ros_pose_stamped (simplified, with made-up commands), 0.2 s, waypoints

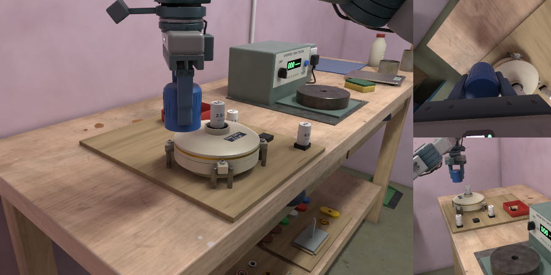R 639 270 164, 0 0 -100, 59 -81 0, 57. Camera 393 718 334, 38 -84 -39, -91 -42 2
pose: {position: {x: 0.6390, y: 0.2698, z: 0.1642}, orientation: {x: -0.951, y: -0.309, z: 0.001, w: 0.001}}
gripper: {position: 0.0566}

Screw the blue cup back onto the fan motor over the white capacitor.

pose: {position: {x: 0.6364, y: 0.1801, z: 0.1842}, orientation: {x: -0.951, y: -0.309, z: 0.001, w: 0.001}}
gripper: {position: 0.0466}
